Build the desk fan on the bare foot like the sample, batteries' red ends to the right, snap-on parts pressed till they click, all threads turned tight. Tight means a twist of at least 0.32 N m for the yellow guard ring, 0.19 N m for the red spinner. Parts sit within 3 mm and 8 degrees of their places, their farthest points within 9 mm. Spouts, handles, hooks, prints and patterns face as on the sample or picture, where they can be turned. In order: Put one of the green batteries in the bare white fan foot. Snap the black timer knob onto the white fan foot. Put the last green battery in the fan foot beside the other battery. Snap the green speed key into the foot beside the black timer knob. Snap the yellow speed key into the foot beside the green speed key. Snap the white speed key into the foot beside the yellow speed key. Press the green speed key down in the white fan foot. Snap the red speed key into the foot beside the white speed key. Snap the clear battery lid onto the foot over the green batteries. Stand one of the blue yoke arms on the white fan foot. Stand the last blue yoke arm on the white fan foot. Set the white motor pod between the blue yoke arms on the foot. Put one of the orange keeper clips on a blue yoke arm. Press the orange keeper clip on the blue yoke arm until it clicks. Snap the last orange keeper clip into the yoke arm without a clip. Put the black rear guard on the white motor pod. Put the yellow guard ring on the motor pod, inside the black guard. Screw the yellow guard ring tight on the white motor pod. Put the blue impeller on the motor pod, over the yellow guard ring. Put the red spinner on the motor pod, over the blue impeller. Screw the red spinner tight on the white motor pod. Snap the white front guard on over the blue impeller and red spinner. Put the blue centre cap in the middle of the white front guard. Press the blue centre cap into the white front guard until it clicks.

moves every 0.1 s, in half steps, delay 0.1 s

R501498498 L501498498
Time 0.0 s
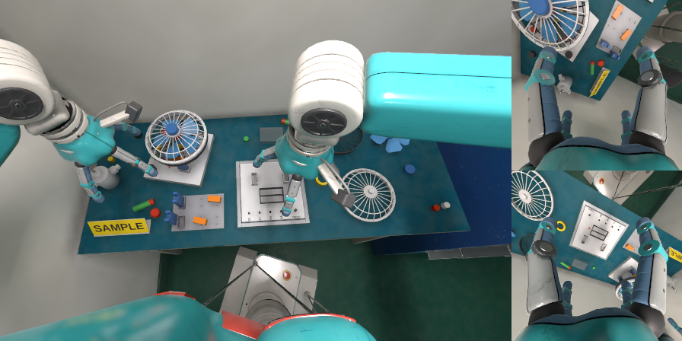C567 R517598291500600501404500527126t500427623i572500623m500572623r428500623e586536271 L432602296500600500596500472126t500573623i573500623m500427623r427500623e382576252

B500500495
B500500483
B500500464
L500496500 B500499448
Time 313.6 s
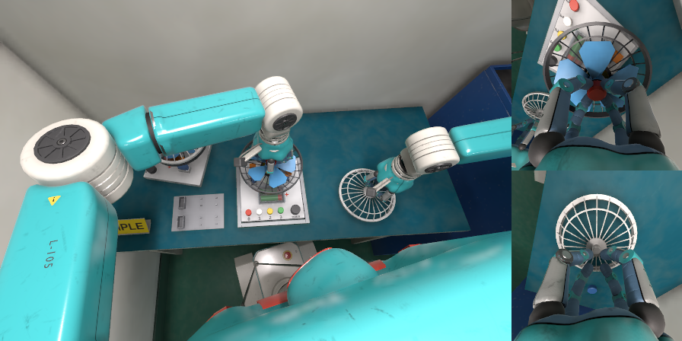C567 R580652303501600501519499598019t500484623i516500623m500516623r484500623e649578304 L507633312500600499402500521019t500516621i516500622m500484622r484500621e443568281

L501496498500608500500
L500496500500610500500
L501498498500610500500
L501496498500610500500
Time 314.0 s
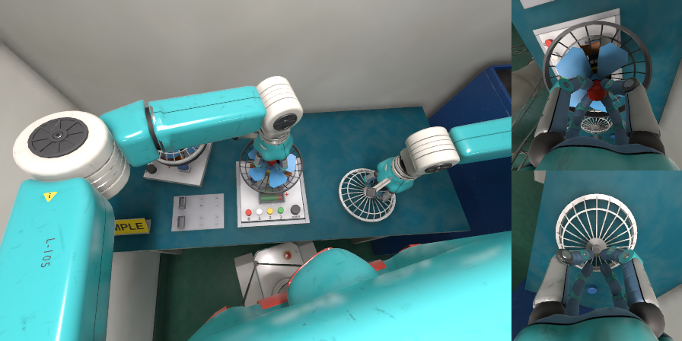C567 R580652303501600501519499598019t500484623i516500623m500516623r484500623e649578304 L507633312500600499448500586019t500516621i516500622m500484622r484500621e443565282

L501496498500606500500
L501496498500594500500
L501496498501580498500e499488502
L501496498501576498500
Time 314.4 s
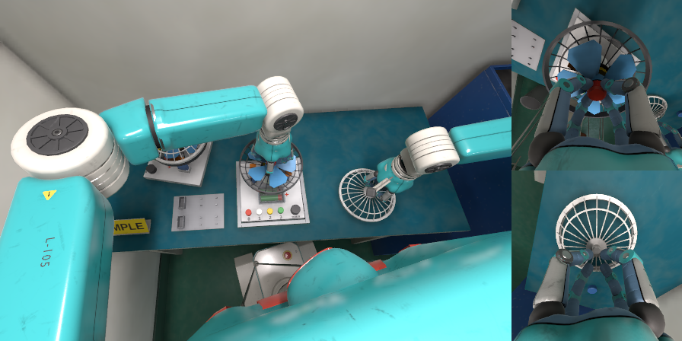C567 R580652303501600501519499598019t500484623i516500623m500516623r484500623e649578304 L507633312499600499521501598019t500516621i516500622m500484622r484500621e444564282

L500496500500574500500t500486492i478500487m500521487r521500488
L501496498500566500500t500495498i492500497m500508497r508500497
L501496498500554500500t500501500i501500500m500499500r499500500
L501496498500534500500t500502500i502500500m500498500r498500500
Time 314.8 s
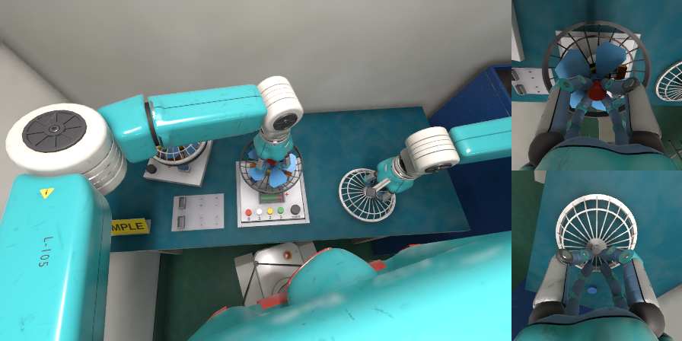C567 R580652303501600501519499598019t500484623i516500623m500516623r484500623e649579304 L507633312500600499568501573020t500517622i517500622m500483622r483500622e444562282

L501494498500510500500t500503500i503500500m500497500r498500500
L501494498500478500500t500503500i503500500m500497500r497500500
L500496500500450500500t500506500i506500500m500494500r494500500
L499498497500422500500t500505501m500494501r494500501
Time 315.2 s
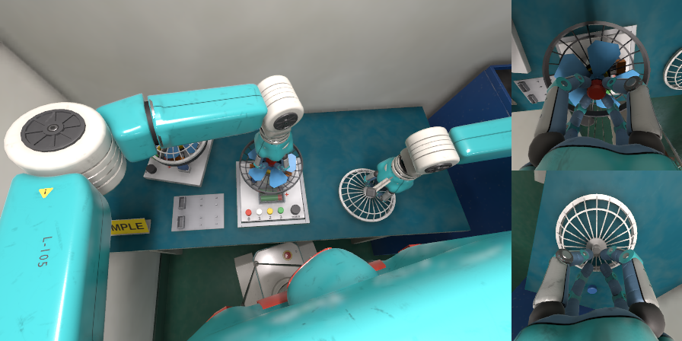C567 R580652303501600501519499598019t500484623i516500623m500516623r484500623e649578304 L507632312499600499577501564026t500520622i520500622m500480622r481500622e444562282

L499498497502400501500t500504501i505500501r495500501
L501498498502390501500e498500499
L501498498500388500500
L501496498500388500500t500501500m500499500r499500500
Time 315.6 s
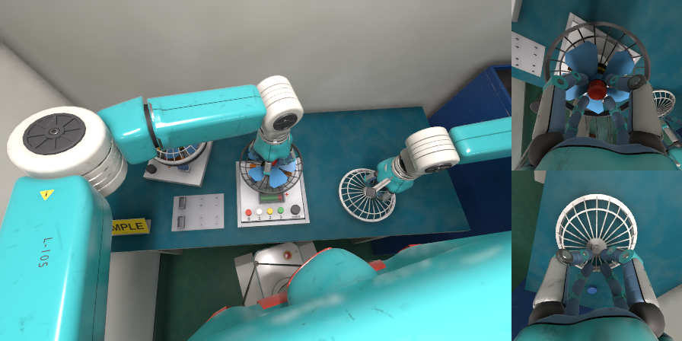C567 R580652303501600501519499598019t500484623i516500623m500516623r484500623e649579304 L507632312499600500525500597038t500526623i525500623m500475623r475500623e444563282

L500498500500388500500
L501498498500388500500
L501498498500388500500
L501496498500388500500
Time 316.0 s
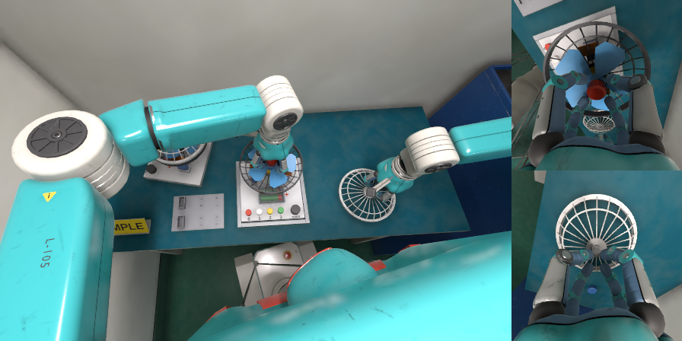C567 R580652303501600501519499598019t500484623i516500623m500516623r484500623e649579304 L507632312500600499438500578040t500527623i526500623m500474623r474500623e443565282

L499498497500388500500e501508498
L498498499500388500500
L500498500500388500500
L501498498500388500500
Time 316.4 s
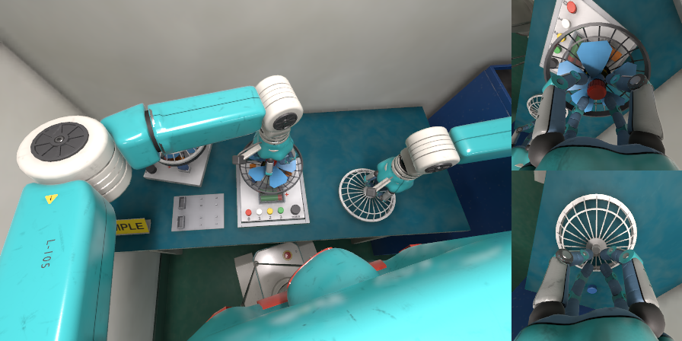C567 R580651303501600501519499598019t500484623i516500623m500516623r484500623e649578303 L507632312500600500401500517040t500527623i526500623m500474623r474500623e443567281

L501498498499388502500
L501498498499390502500e501508498
L501498498502388501500
L499496497502388501500
